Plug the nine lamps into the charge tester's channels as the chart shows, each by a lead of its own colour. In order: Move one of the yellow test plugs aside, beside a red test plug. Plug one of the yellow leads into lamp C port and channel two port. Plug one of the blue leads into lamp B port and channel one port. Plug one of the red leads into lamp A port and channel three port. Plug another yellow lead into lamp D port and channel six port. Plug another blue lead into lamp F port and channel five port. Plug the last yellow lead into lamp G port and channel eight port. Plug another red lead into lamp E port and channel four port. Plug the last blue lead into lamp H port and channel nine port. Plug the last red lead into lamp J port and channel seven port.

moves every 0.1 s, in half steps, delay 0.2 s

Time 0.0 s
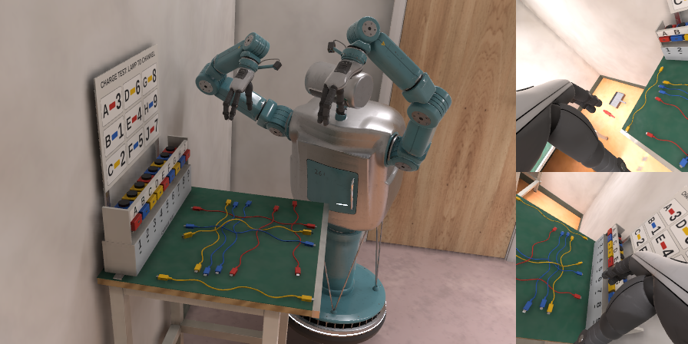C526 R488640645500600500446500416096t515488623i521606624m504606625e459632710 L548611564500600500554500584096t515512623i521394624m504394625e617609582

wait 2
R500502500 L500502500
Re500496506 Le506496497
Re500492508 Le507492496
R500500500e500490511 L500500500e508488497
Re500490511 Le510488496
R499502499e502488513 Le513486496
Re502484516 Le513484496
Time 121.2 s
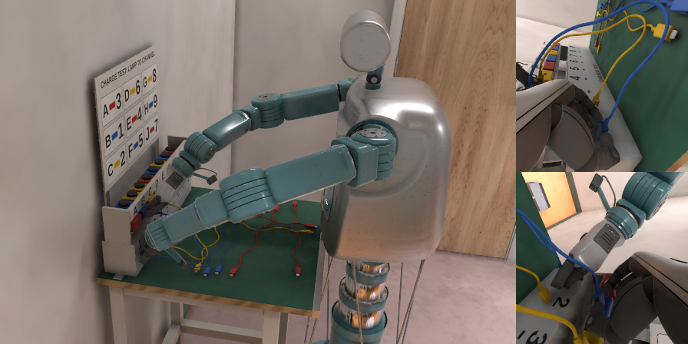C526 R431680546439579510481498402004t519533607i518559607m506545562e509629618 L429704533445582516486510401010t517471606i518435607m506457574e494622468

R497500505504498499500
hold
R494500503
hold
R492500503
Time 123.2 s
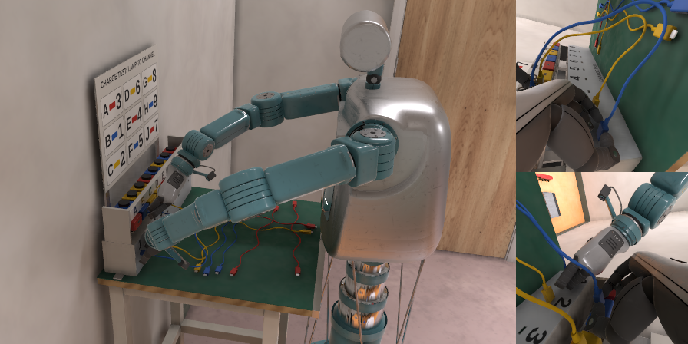C526 R432680546439579507490502401004t517533607i518559608m506545562e509629618 L429704533445582516486510401010t517471606i518435607m506457574e494622468

R500500500496502501500
R498500500492504501500
hold
R496502501498502500500
hold
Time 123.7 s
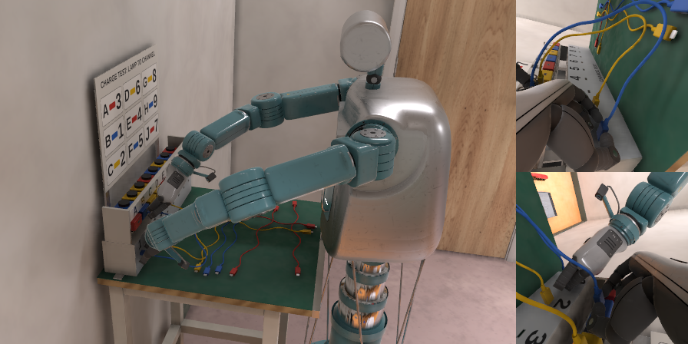C526 R431680546439579506488498401004t517533606i518559608m506545562e509629619 L429704533445582516486510401010t517471606i518435607m506457574e494622468

R496500501
hold
R496500501
R496500501502500500500
R494500501504500499500t501507496i502492495
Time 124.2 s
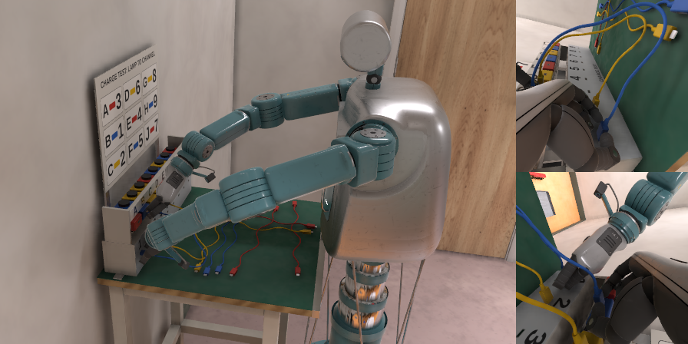C526 R431680546439579506488498401004t517533606i518559608m506545562e509629619 L429704533445582516486510401010t517471606i518435607m506457574e494622468

R494500503504498501500t501509495i502490494
R494500503504498501500t501511495i502489494
R494500503504498499500t500513494i502488493
R492500503506498499500t500514492i502486492
R492500501504498499500t501516491i503485491
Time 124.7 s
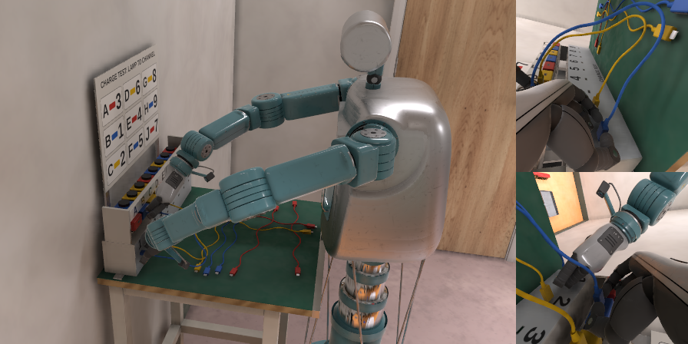C526 R431680546439579508489501401004t518533606i519559607m506545562e509629617 L429704533445582516486509401010t517471606i518435607m506457574e494622468

R494502501502498500500
hold
Ri503485491
R493500505
hold
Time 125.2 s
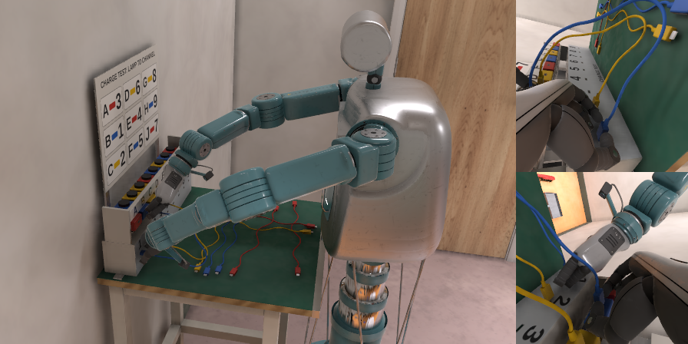C526 R430680545439579508491503400004t519533607i518558607m506545562e509629616 L429704532445582516486510401010t517471606i518435607m506457574e494622468

hold
hold
hold
hold
R498502502498506500500
R502502502496512501500
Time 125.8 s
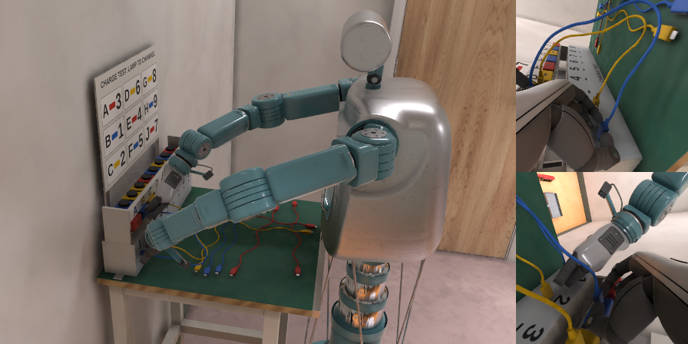C526 R430680546439579508491503400004t519533606i520558607m506545562e509628616 L429704533445582516486509401010t517471606i518435607m506457574e494622468

R506502501
R510500500t501514492i501486491
Rt500510495i500490494
Rt500506497i500493496
hold
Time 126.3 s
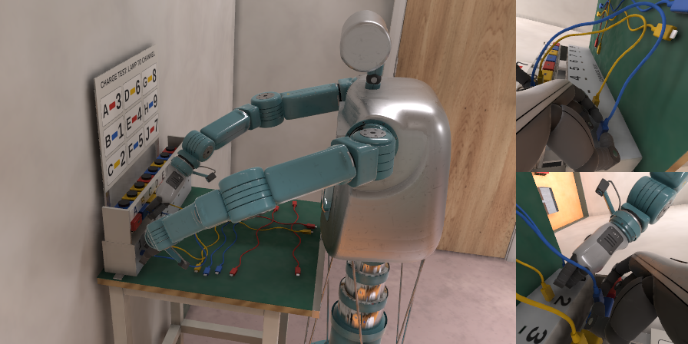C526 R432680546439579510486501401004t518533606i520559608m506545562e509628618 L429704533445582516486510401010t517471606i518435607m506457574e494622468

R498500500
hold
hold
hold
R500502500496500501500
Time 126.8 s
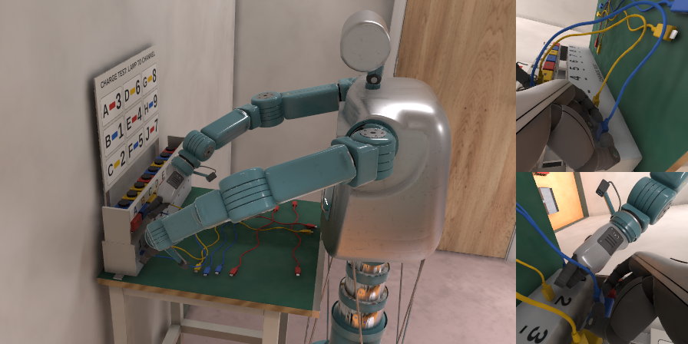C526 R431680546439579510486501401004t518533606i519559608m506545562e509628618 L429704533445582516486510401010t517471606i518435607m506457574e494622468

R500502500494500501500
R498500500494500501500
hold
R498500500
R496500501
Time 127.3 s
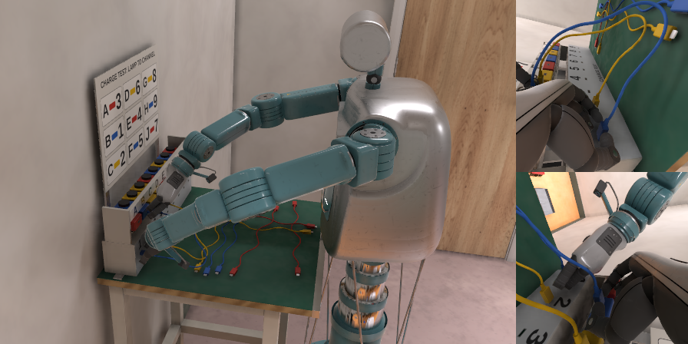C526 R431680546439579507486498401004t518533606i519559608m506545562e509629619 L429704533445582516486510401010t517471606i518435607m506457574e494622468

hold
R496500501
R496500501502500500500
Rt501507496
R496500503502500500500t501509495i501491494
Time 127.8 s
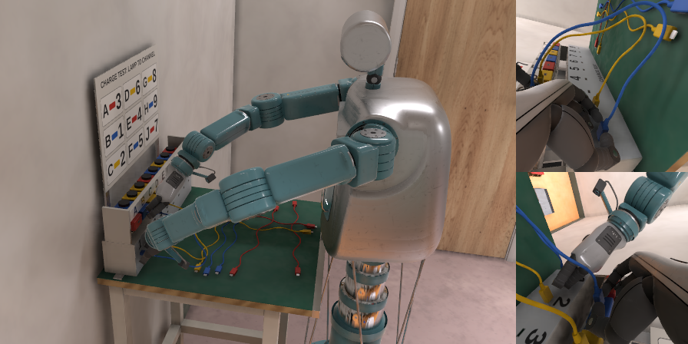C526 R431680546439579507486498401004t518533606i519559608m506545562e509629619 L429704533445582516486509401010t517471606i518435607m506457574e494622468

R494502503504500499500t501511494i502489493
Rt501513494i502488493
R494500503t500514492i502486492
R494502501502500500500t501516492i501485491
hold
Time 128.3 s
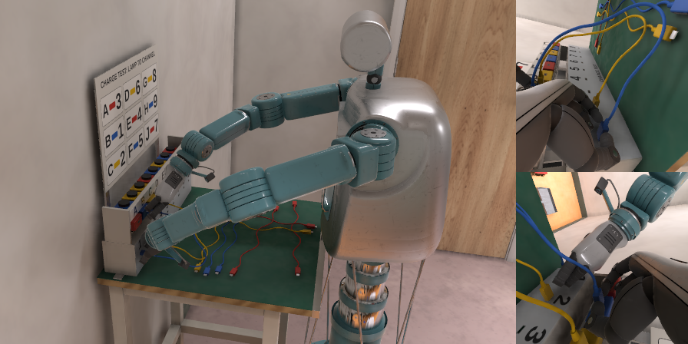C526 R430680546439579509486500401004t519533606i521559607m506545562e509629618 L429704533445582516486509401010t517471606i518435607m506457574e494622468

hold
hold
hold
hold
hold
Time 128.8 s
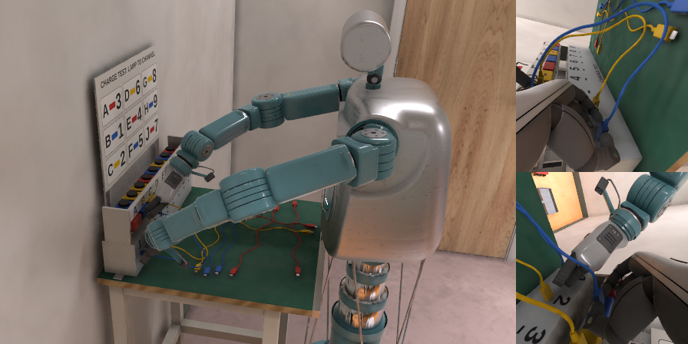C526 R430680546439579509486501401004t519533606i519559607m506545562e509629617 L429704533445582516486510401010t517471606i518435607m506457574e494622468

R499500504
R503500504
R504502501
R504502501
Rt501512493i502488493
Rt500508496i501492496
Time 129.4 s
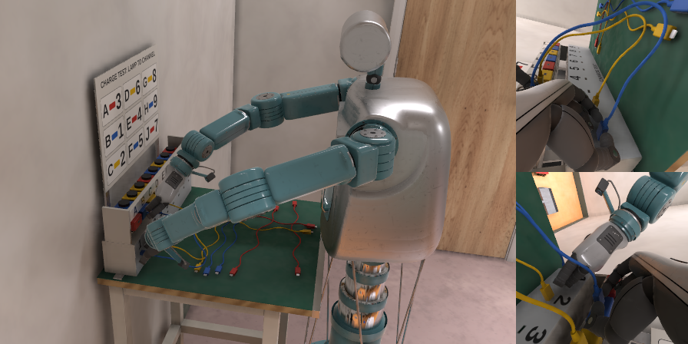C526 R431680546439579509486501401004t519533607i519559607m506545562e509629618 L429704533445582516486510401010t517471606i518435607m506457574e494622468

Rt499506496i500493496
R498500500t500506497
hold
R496500501
hold
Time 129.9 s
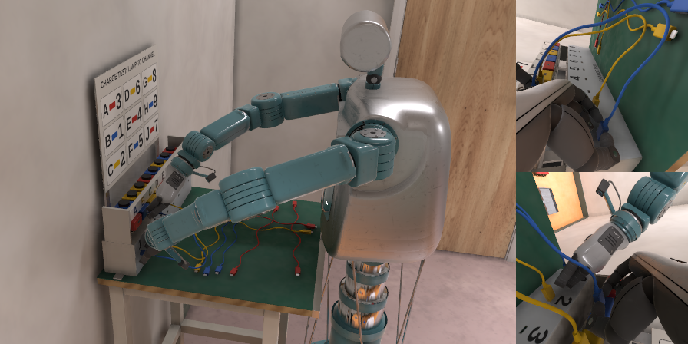C526 R431680546439579509486501401004t518533606i518559607m506545562e509629618 L429704533445582516486510401010t517471606i518435607m506457574e494622468

R496500503t500508496i502492496
R494500503t500509495i502491495
Rt500511494i502489494
R494500503t500513493i502488493
Rt500514492i502486492
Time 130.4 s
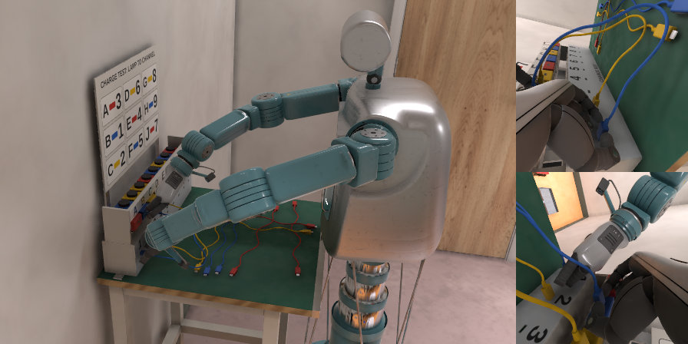C526 R431680546439579509486501401004t519533606i519559607m506545562e509629618 L429704532445582516486510401010t517471606i518435607m506457574e494622468

R492500503t501516491i503485491
hold
hold
hold
hold
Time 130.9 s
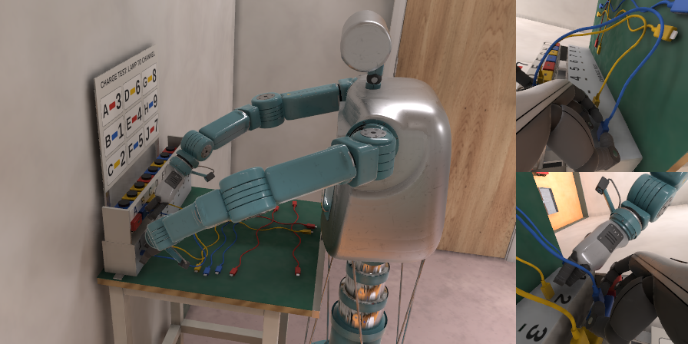C526 R430680546439579509486501401004t518533606i520559607m506545562e509629617 L429704533445582516486510401010t517471606i518435607m506457574e494622468

hold
L507490495
L516480489498498500500
L522472474494492503500
L521472461491488506500
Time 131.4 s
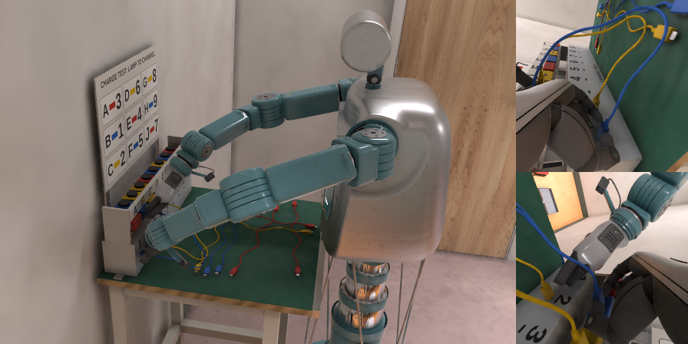C526 R430680546439579509486501401004t519533606i519559607m506545562e509629617 L430703532445582516486509401010t517471606i518435607m506457574e495619466

L516476446490482510500
L511486437490478512500
L502498433492472514500
L492510434495468515500
L487520439497468515500
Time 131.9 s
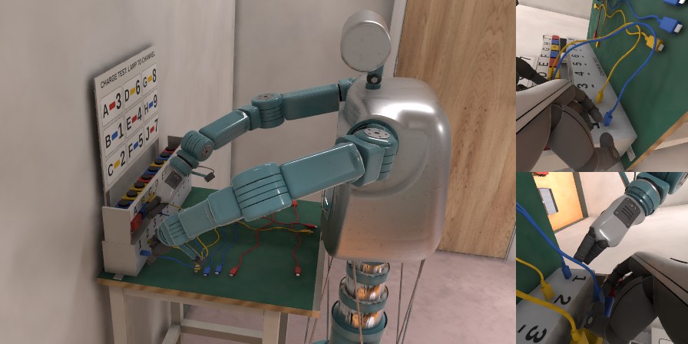C526 R430680546439579509486501401004t519533606i519559607m506545562e509629617 L434697519437578501500501400010t517471606i518435607m506457574e503615454

L486524444496468513500
L485530454496470513500
L488534466496472513500
L489534476498476511500
L491530483498482509500
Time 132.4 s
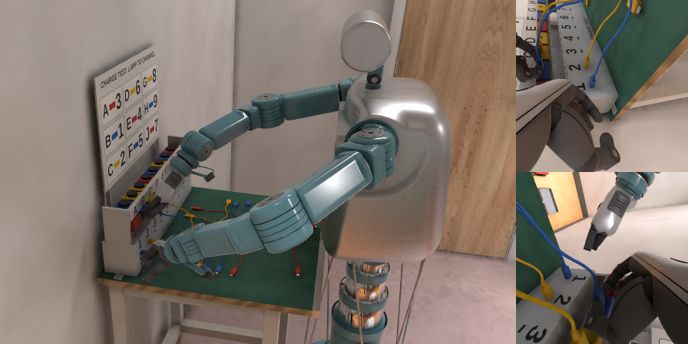C526 R430680546439579509486501401004t519533606i519559607m506545562e509629617 L431703504431570479528499404010t517471606i518435607m506457574e511628448

L492526489497486507500
L495518493499490504500
L498510498
L500504500500498502500
hold
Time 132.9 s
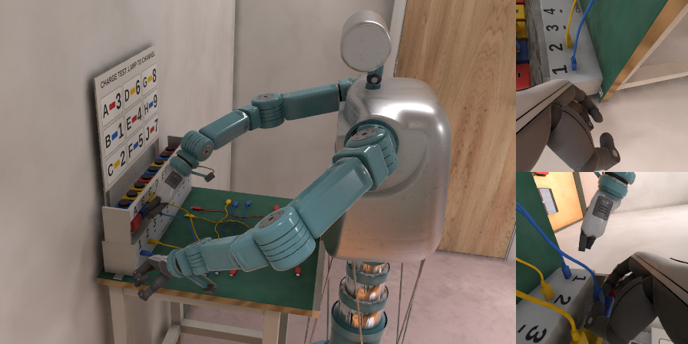C526 R430680546439579509486501401004t519533606i519559607m506545562e509629617 L429709499431565468542500409010t517471606i518435607m506457574e512634449

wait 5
R493500505
hold
R491500504
R491502506
hold
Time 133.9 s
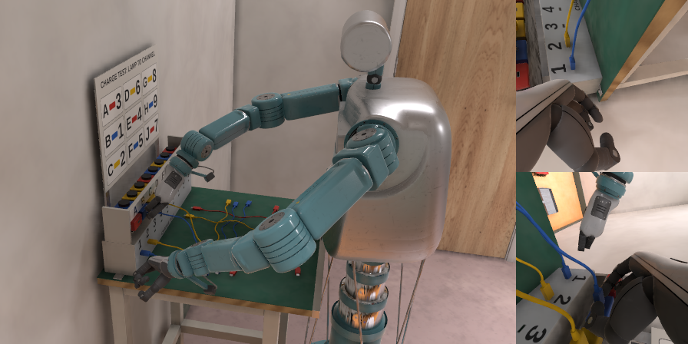C526 R430680546439579509486501401004t519533606i519559607m506545562e509629617 L429709499431565468542500409010t517471606i518435607m506457574e512634449

R491502506
hold
R491502506
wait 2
R491502504498502500500
R489502504496502501500
